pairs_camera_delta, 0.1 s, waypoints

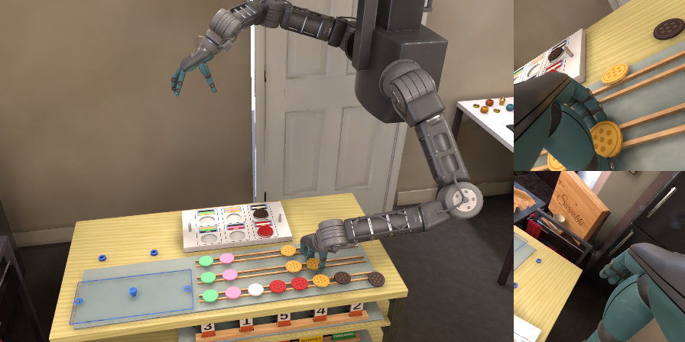R -193 -253 1524, 1 84 54, -99 9 -13, 96, tips 15 -12 123, 21 106 124, 4 106 125, -13 107 122. L 182 287 1532, 1 85 53, 41 48 -77, 46, tips 15 -14 124, 24 -75 126, 6 -76 126, -10 -40 66. Base. Camera 1095, -1 -84 -54

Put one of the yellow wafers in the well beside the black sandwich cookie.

R: position x=+0 y=+0 z=+0 | L: position x=+0 y=-3 z=-2 rotation rx=-0.3 ry=-0.1 rz=+0.4 grip=-15 thumb thumb_x=+0 thumb_y=-5 thumb_z=-1 index index_x=+0 index_y=+1 index_z=+0 middle middle_x=+0 middle_y=+1 middle_z=+0 ring ring_x=+0 ring_y=+0 ring_z=+0 | base forward=+0 left=+0 turn_left=+0.0
